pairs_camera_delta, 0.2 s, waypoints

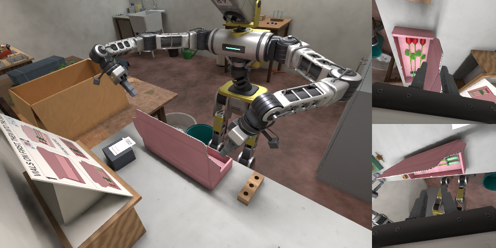R -235 -137 879, 60 73 33, -48 0 88, 30. L 137 89 659, -36 64 67, -67 32 -67, 30. Base. Camera 1535, -11 -78 -62

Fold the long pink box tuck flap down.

R: position x=-6 y=+8 z=+6 rotation rx=+6.4 ry=+16.7 rz=+1.4 | L: position x=-1 y=+13 z=+0 rotation rx=+5.0 ry=+0.1 rz=-1.0
